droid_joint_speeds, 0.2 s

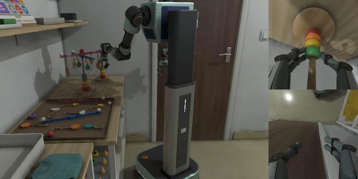R joints 4 10 92 3 -89 -67, 469 -325 855, 11 -12 -99, 40 91 -7, 59, tips 0 -39 146, 12 37 147, -12 38 146. L joints 31 -1 68 0 -69 -90, 693 232 949, 49 0 -87, 1 100 0, 36, tips 0 27 145, 12 -27 146, -12 -26 146. Torso joints 846. Base. Camera -1115 951 1390, 81 -48 -33, -51 -86 -2

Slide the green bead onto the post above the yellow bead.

[0.00, 0.00, 0.00, 0.00, 0.00, 0.00, 0.52, 0.000, 0.000, 0.000, 0.000, 0.000, 0.000, 0.000, 0.000, 0.000, 0.00, 0.00, 0.00, 0.00, -0.01, 0.00, 0.83, 0.000, 0.009, 0.001, 0.000, -0.005, 0.000, 0.000, -0.005, 0.003, 0.000, 0.000, 0.000, 0.00]
